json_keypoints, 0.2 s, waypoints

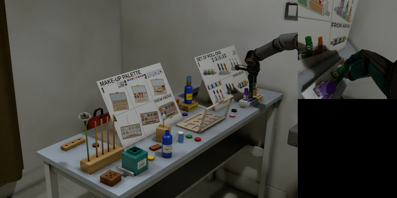R 513 -103 88, 1 1 -100, 22 -98 -1, 13, tips 13 27 104, 17 54 105, 4 52 105. Base. Camera -389 1744 739, 63 -70 -34, -74 -67 0
{"arm": {"points": [512.2, -104.1, 208.2, 509.2, -86.4, 88.4, 516.5, -118.8, 88.0], "thumb": [12.9, 26.9, 104.2], "index": [17.4, 53.7, 104.9], "middle": [3.8, 51.7, 104.8]}, "base": [0.0, 0.0, 0.000]}

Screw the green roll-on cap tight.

{"arm": {"points": [512.5, -101.2, 207.9, 515.5, -90.9, 87.9, 510.3, -110.5, 87.9], "thumb": [14.5, 44.9, 97.3], "index": [16.8, 42.1, 101.0], "middle": [4.1, 45.1, 102.2]}, "base": [0.0, -0.2, 0.000]}
